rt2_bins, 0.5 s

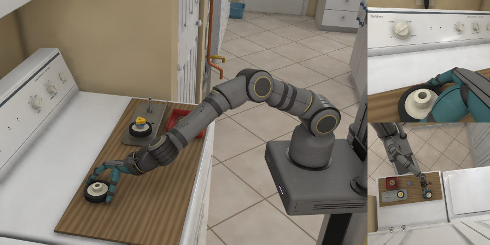R 716 178 27, 56 40 -72, 58 -81 0, 81, tips 13 -11 103, 20 85 106, 5 89 105. Camera 571 1026 782, -8 -84 -54, -100 8 2

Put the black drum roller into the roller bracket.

0 128 128 128 128 128 128 29 128 135 129 128 124 129 128 124 128
